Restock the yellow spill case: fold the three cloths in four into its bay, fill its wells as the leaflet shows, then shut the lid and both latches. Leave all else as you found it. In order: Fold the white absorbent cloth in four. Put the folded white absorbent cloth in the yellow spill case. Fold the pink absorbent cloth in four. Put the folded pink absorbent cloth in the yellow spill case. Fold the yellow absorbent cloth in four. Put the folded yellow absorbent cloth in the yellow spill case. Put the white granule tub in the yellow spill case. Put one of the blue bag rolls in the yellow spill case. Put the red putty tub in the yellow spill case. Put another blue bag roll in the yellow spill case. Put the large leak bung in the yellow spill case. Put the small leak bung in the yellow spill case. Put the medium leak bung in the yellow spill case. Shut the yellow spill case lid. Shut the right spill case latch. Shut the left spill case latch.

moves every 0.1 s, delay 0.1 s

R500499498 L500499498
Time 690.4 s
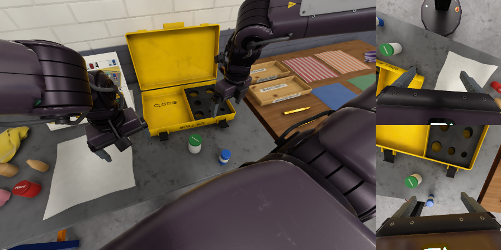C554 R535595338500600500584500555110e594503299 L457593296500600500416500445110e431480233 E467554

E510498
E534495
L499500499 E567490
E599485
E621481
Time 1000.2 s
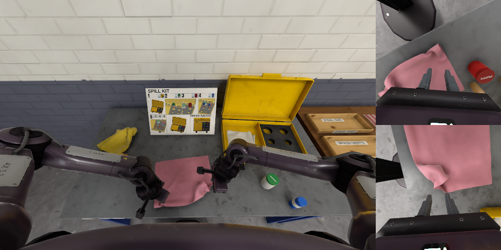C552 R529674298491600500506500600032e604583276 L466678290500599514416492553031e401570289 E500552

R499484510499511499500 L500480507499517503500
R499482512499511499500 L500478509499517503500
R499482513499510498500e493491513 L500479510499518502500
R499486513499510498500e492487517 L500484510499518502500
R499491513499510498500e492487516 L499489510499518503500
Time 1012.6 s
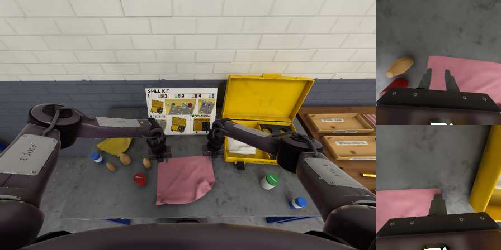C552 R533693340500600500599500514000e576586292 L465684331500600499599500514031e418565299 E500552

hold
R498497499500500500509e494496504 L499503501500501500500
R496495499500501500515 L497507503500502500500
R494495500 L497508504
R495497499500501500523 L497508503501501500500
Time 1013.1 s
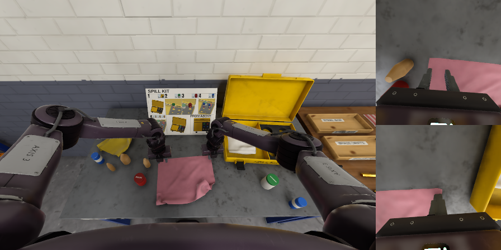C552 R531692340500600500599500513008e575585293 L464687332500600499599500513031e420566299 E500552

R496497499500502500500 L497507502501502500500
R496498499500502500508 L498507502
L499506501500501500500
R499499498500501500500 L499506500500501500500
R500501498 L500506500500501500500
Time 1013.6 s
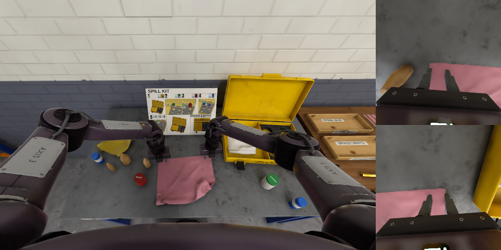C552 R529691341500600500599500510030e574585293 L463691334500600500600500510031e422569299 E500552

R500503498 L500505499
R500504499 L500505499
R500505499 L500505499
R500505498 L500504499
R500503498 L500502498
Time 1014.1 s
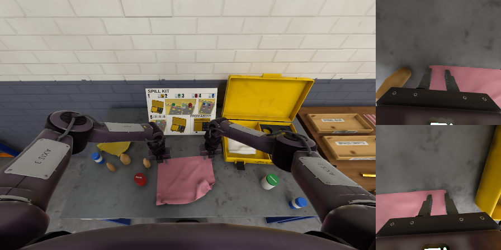C552 R529694341500600500600500510030e572586293 L463694334500600500600500510031e424571299 E500552

R500501499 L500501498500500500497
L500501498500500500496
L500501499500500500509
hold
R500501499500500500496 L500501498500500500497
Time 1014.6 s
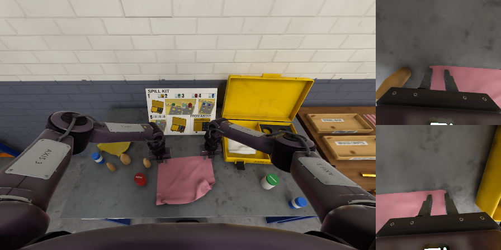C552 R529694341500600500600500510030e572586293 L463694334500600500600500510028e424571299 E500552

hold
hold
hold
hold
L500501499
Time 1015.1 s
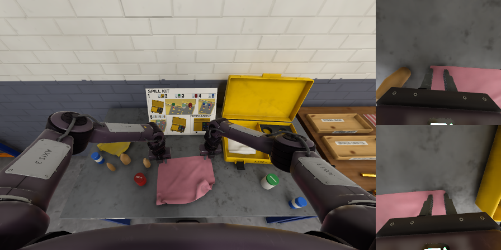C552 R529694341500600500600500510026e572586293 L463694334500600500600500510025e424571299 E500552

R500501498500500500496 L500501499500500500497
L501501499
R499501498500501500496 L501501499500500500496
R498501498 L502501499
R498501498500500499496 L503501498500500500496
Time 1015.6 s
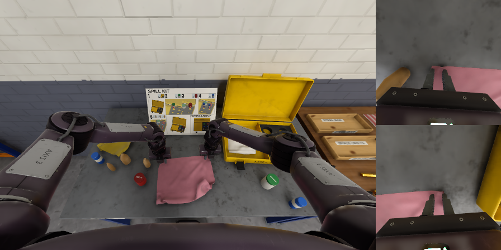C552 R528694341500600500600500509019e572586293 L464694334500600500600500510019e424571299 E500552

R498501498 L503501498
R498501498500500500496 L503501499500500500496
R497501498 L504501499
R497501498500500500497 L504501499500500500497
R497501499 L503501499
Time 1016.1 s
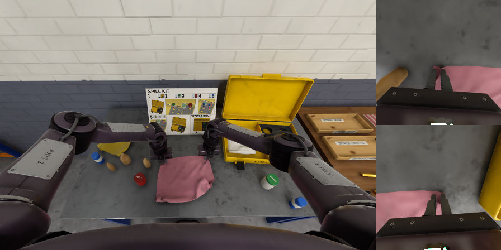C552 R527694341500600500600500509007e570586293 L466694335500600500600500510007e425572299 E500552

R498501499500500500497 L502501499500500500497
R497501498 L502501499
R498501498500500500505 L502501498500500500504
L502501498
hold
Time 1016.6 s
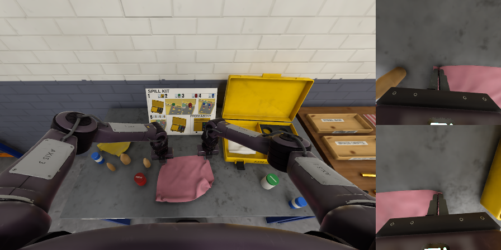C552 R526694341500600500600500509002e569586293 L466694335500600500600500510003e426572300 E500552

R499501498500500500495 L501501499500500500495
hold
L501501498
hold
hold
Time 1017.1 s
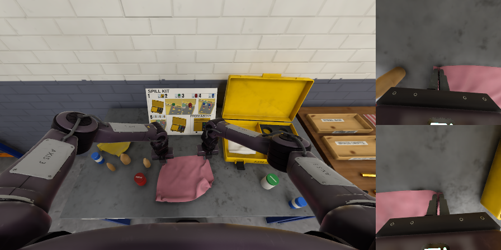C552 R526694341501600500600499509005e569586293 L467694335500600500600500510002e426572300 E500552

hold
hold
hold
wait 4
R500493497501500501500 L501493498501501500500
R500484496503500501500 L501484497502501500500
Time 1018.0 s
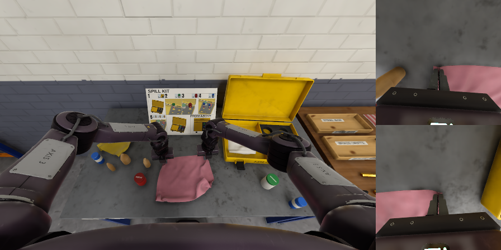C552 R526693340500600501600500509002e571586293 L467693334500600501600500509002e425571299 E500552

R501478497504500500500 L501478498503500500500
R501476496503500500500 L502476497503500500500
R500476496503501500500 L501476498503500500500
R500476498503501500500 L500476499503500500500
R500475499503500500500e510489502 L500476500503500500500
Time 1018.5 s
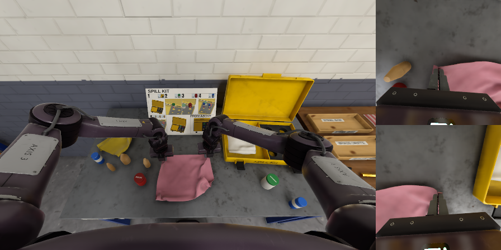C552 R526680339500600507600500509002e581582292 L467680334500600507600499509002e418563300 E500552

R501474499503500501500e511488502 L501475500504501501500
R501474500505500501500 L501473501506502500500
R501472502508500501500 L501471502508502500500
R501470501509499502500 L501469503509502500500
R501468502509499502500 L501468504509503500500e490480498
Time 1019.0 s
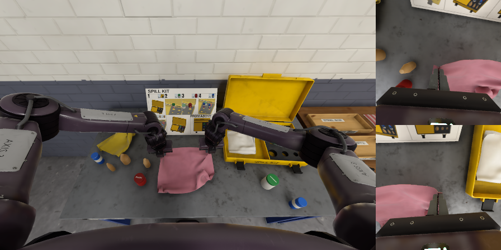C552 R526665340497598519600501509002e590577290 L468665335500598519600499506002e411554298 E500552

R502467504509500501500 L501467505509503500500
R502467504509500501500 L501467506509503499500
R501466504509499502500e513486497 L501467507509503499500
R501467504509499502500 L501467507509502500500
R501468504509500501500 L501468507509502500500
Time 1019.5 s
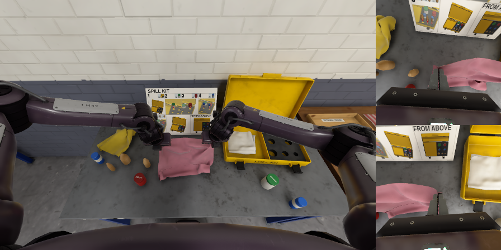C552 R527647342494593536599502511002e599570288 L468647339502593536600497500002e405544295 E500552

R501469505509500501500 L501469508509503500500
R501468507508500501500 L501469509509503500500
R501468508508500501500 L501468510508502500500
R500467509508500501500 L500467512508501500500e496484495
R501466511508500500500 L500466514508501499500
